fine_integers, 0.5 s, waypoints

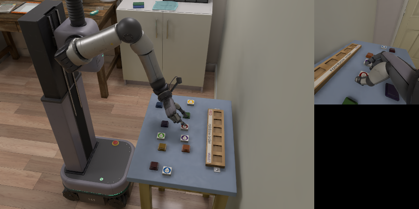R 542 -180 49, 72 -2 -69, -1 -100 2, 28, tips 13 11 105, 13 67 106, 5 37 62, -9 34 56. Base. Camera 582 -1036 851, -14 75 -64, 98 17 -1
54185,-17955,4900,28668,28,12271,2812,1294,1142,10451,1253,6748,10557,506,3680,6234,-856,3407,5550,0,0,0

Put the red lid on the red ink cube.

54178,-18376,981,28807,163,12545,2844,1304,1120,10451,1296,6731,10527,532,3684,6263,-856,3406,5580,-3,0,0
